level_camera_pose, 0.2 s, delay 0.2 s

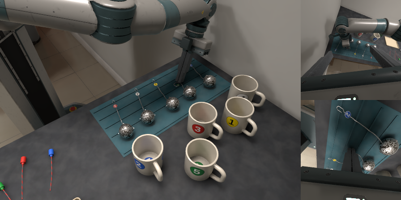R 90 578 638, -25 93 -28, 75 0 -66, 1. L 12 277 825, 33 65 -69, -61 -41 -68, 128. Camera 1396, -3 74 68, 100 4 0
R523645410475593472575500434001 L503569456533565431439459432128

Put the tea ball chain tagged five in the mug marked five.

R523643410476593472575500434026 L503569456533565432439459432128
